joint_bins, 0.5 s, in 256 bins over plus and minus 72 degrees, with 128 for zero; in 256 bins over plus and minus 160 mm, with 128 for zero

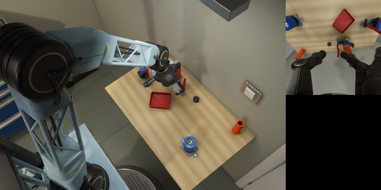R joints -28 13 -11 129 -8 24 -54, 590 137 1093, 28 -2 -96, 20 98 4, 45, tips 0 -35 176, 30 125 157, 0 33 178, -30 125 157. Torso joints 574. Camera 238 -302 2019, 20 45 -87, 79 -60 -13

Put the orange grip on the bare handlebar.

156 130 144 130 143 118 83 76 128 128 128 128 128 128 128 128 128 128 128 128 128
